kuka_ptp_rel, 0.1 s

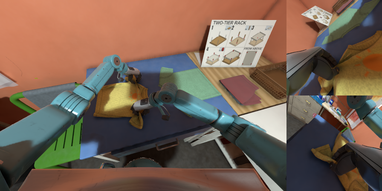R joints 46 24 -61 105 57 -64 -21, 398 13 793, 1 4 -100, 12 99 4, 7, tips 17 42 119, 21 61 122, 4 68 123. L joints 60 5 -35 49 54 -63 -42, 631 55 793, 0 -1 -100, -51 86 -1, 7, tips 17 -41 120, 20 -60 123, 4 -65 123. Torso joints 271. Base. Head 0 55. Camera 154 0 1315, 57 0 -82, 0 -100 0

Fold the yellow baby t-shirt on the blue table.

R: PTP_REL {A1 0.15, A2 -0.12, A3 -0.08, A4 -0.05, A5 -0.13, A6 -0.25, A7 0.17}
R: GRIP(24.6)
R: SET_thumb({thumb_x -0.8, thumb_y -7.0, thumb_z 1.8})
R: SET_index({index_x 0.5, index_y 4.1, index_z 1.2})
R: SET_middle({middle_x -0.1, middle_y 1.2, middle_z 0.7})
L: PTP_REL {A1 0.04, A2 -0.04, A3 0.01, A4 -0.13, A5 0.02, A6 0.03, A7 -0.06}
L: GRIP(24.9)
L: SET_thumb({thumb_x -0.4, thumb_y 5.9, thumb_z 1.3})
L: SET_index({index_x 0.5, index_y -4.3, index_z 0.7})
L: SET_middle({middle_x 0.0, middle_y -2.0, middle_z 0.8})
